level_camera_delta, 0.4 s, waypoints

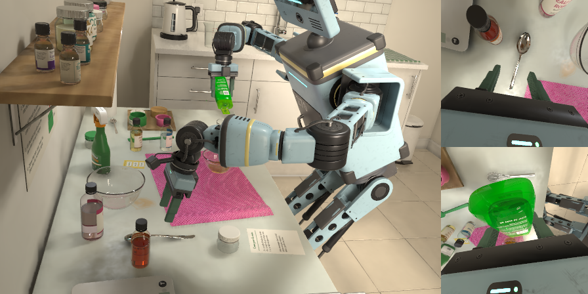R 61 526 1609, 6 99 -13, 95 -2 30, 64. L -72 609 886, -24 97 -7, -30 0 96, 58. Base. Camera 714, 5 43 90, 99 -10 0

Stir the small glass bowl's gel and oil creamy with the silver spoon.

R506503592478512495498 L500499500500500500500 B500500500
